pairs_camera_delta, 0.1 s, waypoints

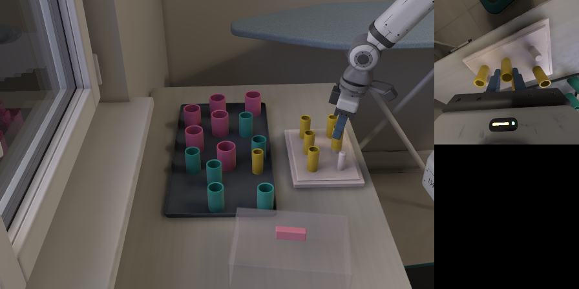R 307 -36 1314, -13 78 62, -34 55 -76, 26. Camera 821, -4 -82 -57

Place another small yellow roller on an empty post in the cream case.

position x=+0 y=+8 z=+5 rotation rx=+0.0 ry=+0.0 rz=+0.1 grip=-5
